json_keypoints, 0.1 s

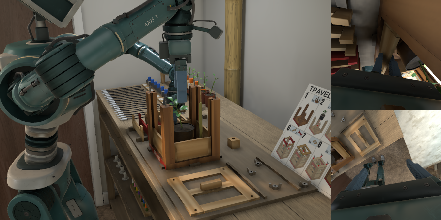R 422 -300 395, 0 0 -100, 0 -100 0, 110. L 416 228 91, -17 -43 -89, 28 -88 38, 17. Base. Camera 375 -1131 638, 1 94 -33, 100 -3 -4
{"right": {"points": [422.5, -299.7, 515.4, 421.9, -234.9, 395.3, 422.1, -364.9, 395.6]}, "left": {"points": [435.8, 279.5, 197.5, 421.1, 211.2, 98.2, 410.5, 244.1, 84.1]}, "base": [0.0, 0.0, 0.000]}

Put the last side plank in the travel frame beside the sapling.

{"right": {"points": [423.2, -299.0, 515.3, 422.5, -234.3, 395.1, 422.7, -364.3, 395.5]}, "left": {"points": [435.3, 279.9, 192.4, 419.3, 213.0, 92.6, 409.4, 243.7, 79.6]}, "base": [0.0, -0.1, 0.000]}
